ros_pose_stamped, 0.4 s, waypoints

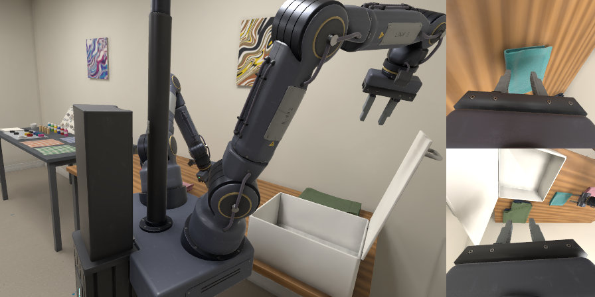R 442 -318 514, 30 34 -89, -55 82 13, 36. L 423 325 82, 47 -4 -88, 86 23 45, 42. Base. Camera -289 -577 550, 62 75 -23, 78 -62 8
right_pose: {position: {x: 0.4422, y: -0.3175, z: 0.5139}, orientation: {x: -0.268, y: 0.935, z: 0.125, w: 0.195}}
right_gripper: {position: 0.0358}
left_pose: {position: {x: 0.4235, y: 0.3254, z: 0.0815}, orientation: {x: 0.605, y: 0.758, z: 0.136, w: 0.204}}
left_gripper: {position: 0.0417}
base: {forward: 0.0000, left: 0.0000, turn_left: 0.000}

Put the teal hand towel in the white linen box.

right_pose: {position: {x: 0.4379, y: -0.2070, z: 0.4699}, orientation: {x: -0.377, y: 0.899, z: 0.112, w: 0.191}}
right_gripper: {position: 0.0403}
base: {forward: 0.0000, left: -0.0001, turn_left: 0.000}
